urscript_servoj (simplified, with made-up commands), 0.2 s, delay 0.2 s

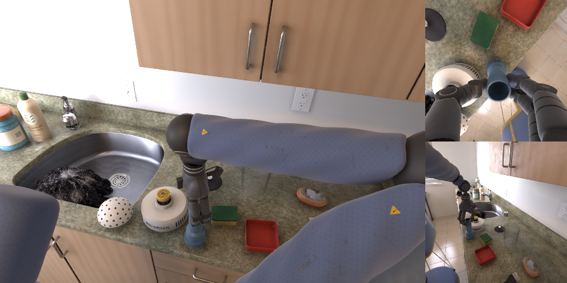R joints 149 43 -115 139 -69 41 -30, 470 -185 1071, -1 0 -100, -83 -56 0, 32, tips 0 -26 176, 15 29 178, -15 28 178. Torso joints 528. Camera -21 -344 1748, 77 17 -62, 24 -97 2
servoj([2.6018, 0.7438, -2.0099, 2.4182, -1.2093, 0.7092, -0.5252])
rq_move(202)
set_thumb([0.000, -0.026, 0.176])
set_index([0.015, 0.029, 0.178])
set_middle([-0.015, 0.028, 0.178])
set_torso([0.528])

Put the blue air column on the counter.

servoj([2.5876, 0.7421, -2.0090, 2.4266, -1.2119, 0.6958, -0.4974])
rq_move(226)
set_thumb([0.000, 0.002, 0.163])
set_index([0.015, 0.004, 0.170])
set_middle([-0.015, 0.004, 0.170])
